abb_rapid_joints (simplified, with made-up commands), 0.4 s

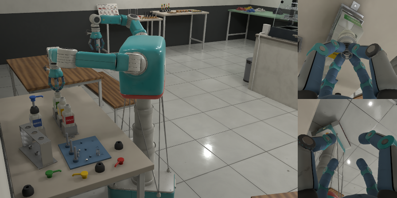R joints 84 94 -69 108 -73 94 13, 399 -423 297, -1 0 -100, -93 -36 1, 49, tips 0 -31 123, 31 0 123, 0 31 123, -31 0 123. L joints 93 44 -85 88 -81 81 -12, 501 146 186, 0 1 -100, 28 -96 -1, 12, tips 0 12 123, 14 0 123, 0 -14 124, -12 0 123. Torso joints 442. Base. Camera -155 1731 825, 7 -92 -39, -100 -8 2
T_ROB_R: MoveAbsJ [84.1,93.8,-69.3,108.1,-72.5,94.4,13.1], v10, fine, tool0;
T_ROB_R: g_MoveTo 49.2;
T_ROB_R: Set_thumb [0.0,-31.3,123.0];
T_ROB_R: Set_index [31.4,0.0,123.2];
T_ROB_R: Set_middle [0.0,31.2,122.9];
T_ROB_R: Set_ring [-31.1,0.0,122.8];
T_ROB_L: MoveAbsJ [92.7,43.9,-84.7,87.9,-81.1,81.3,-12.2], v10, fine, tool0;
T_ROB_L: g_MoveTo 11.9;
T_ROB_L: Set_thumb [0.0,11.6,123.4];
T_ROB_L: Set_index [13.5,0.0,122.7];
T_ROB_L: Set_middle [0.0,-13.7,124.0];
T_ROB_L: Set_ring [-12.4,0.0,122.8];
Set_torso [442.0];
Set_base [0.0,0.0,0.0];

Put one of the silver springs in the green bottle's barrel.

T_ROB_R: g_MoveTo 48.8;
T_ROB_R: Set_thumb [0.0,-30.9,122.9];
T_ROB_R: Set_index [31.0,0.0,123.2];
T_ROB_R: Set_middle [0.0,30.5,122.7];
T_ROB_R: Set_ring [-30.6,0.0,122.7];
T_ROB_L: MoveAbsJ [92.3,43.7,-84.9,87.9,-81.4,80.9,-12.1], v20, fine, tool0;
T_ROB_L: g_MoveTo 0.6;
T_ROB_L: Set_thumb [0.0,0.0,117.5];
T_ROB_L: Set_index [-1.4,-1.0,114.7];
T_ROB_L: Set_middle [1.0,4.3,114.0];
T_ROB_L: Set_ring [0.7,-1.0,115.8];
